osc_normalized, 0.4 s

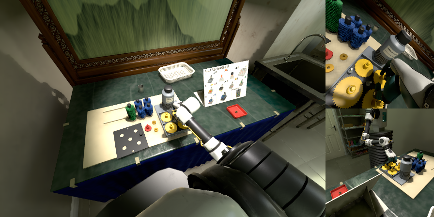R 434 -384 105, 0 0 -100, 98 -22 0, 13, tips 18 27 106, 17 67 108, 6 44 74, -10 40 65, -22 39 59. Base. Head -32 49. Camera 63 -46 745, 55 -34 -76, -52 -85 0

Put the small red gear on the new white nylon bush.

[0.000, 0.000, 0.000, 0.000, 0.000, 0.000, -0.12, -0.003, -0.165, 0.112, 0.010, 0.185, 0.111, -0.010, 0.167, 0.262, 0.000, 0.000, 0.000, 0.000, 0.000, 0.000, 0.000, 0.000, 0.000, 0.000, 0.000]
